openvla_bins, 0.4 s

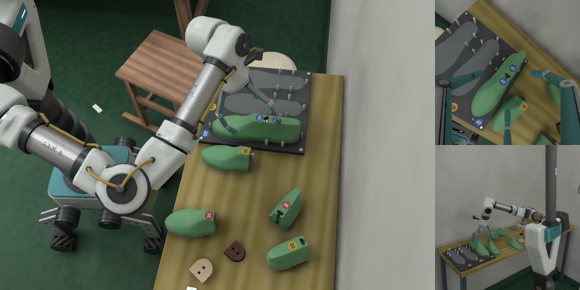R 101 -76 1099, 42 52 74, -7 83 -55, 124, tips 0 -69 199, 59 35 199, -59 34 199. Base. Camera 1025, -8 -51 -86

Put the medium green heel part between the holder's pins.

134 160 94 144 170 206 181 128 128 128 128 128 128 128 128 128 128 128 128
